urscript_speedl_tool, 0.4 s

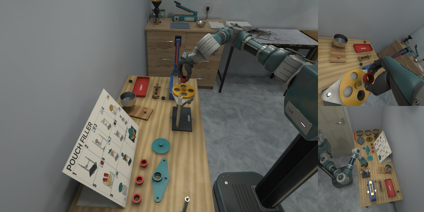R 128 457 757, 0 100 2, -53 -1 85, 29, tips 15 24 124, 24 69 125, 7 68 126, -10 43 56, -22 42 51. Base. Camera 734, 0 65 76, 100 0 0

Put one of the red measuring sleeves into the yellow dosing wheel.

speedl(in_tool([0.074, -0.002, 0.055, -0.01, 0.00, -0.02]), a=5)
rq_move(217)
set_thumb([0.000, 0.000, 0.000])
set_index([0.000, 0.000, 0.000])
set_middle([0.000, 0.000, 0.000])
set_ring([0.000, 0.000, 0.000])
set_little([0.000, 0.000, 0.000])
set_base([0.000, 0.000, 0.000])
